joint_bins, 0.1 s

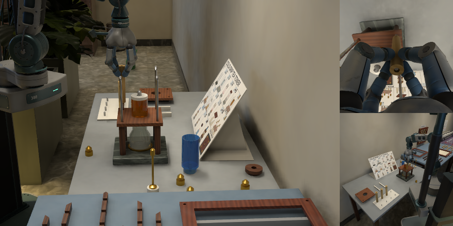R joints 19 -48 2 111 0 67 -45, 499 103 1013, 0 0 -100, 27 96 0, 15, tips 0 -17 156, 17 0 157, 0 17 157, -16 0 157. Torso joints 583. Base. Camera 1480 -1173 1459, -49 80 -35, 85 52 0

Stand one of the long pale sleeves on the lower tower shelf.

128 128 130 131 128 123 128 0 128 128 128 128 128 128 128 128 128 128 128 128 128 128 128 128
